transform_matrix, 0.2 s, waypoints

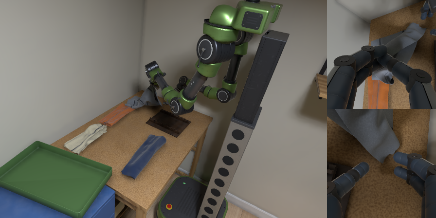R 504 -261 75, 63 -12 -77, 25 -90 35, 35, tips 0 -26 145, 12 25 147, -12 25 146. L 552 -131 245, 49 -62 -62, -79 0 -62, 0, tips 0 2 144, 12 0 145, -12 -2 147. Base. Camera -156 1123 939, 37 -77 -52, -86 -50 13
right matrix: 0.737 0.254 0.627 0.504 0.416 -0.901 -0.124 -0.261 0.533 0.353 -0.769 0.075; gripper: 0.035; thumb: 0.000 -0.026 0.145; index: 0.012 0.025 0.147; middle: -0.012 0.025 0.146
left matrix: -0.382 -0.787 0.485 0.552 -0.788 0.003 -0.616 -0.131 0.483 -0.618 -0.621 0.245; gripper: 0.000; thumb: 0.000 0.002 0.144; index: 0.012 0.000 0.145; middle: -0.012 -0.002 0.147
base: 0.000 0.000 0.000

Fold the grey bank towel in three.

right matrix: 0.760 0.129 0.637 0.510 0.300 -0.939 -0.167 -0.253 0.577 0.318 -0.752 0.071; thumb: 0.000 -0.027 0.146; index: 0.012 0.026 0.147; middle: -0.012 0.026 0.147
left matrix: -0.382 -0.786 0.485 0.552 -0.788 0.003 -0.616 -0.131 0.483 -0.618 -0.621 0.245; thumb: 0.000 -0.018 0.132; index: 0.012 0.016 0.136; middle: -0.012 0.016 0.136
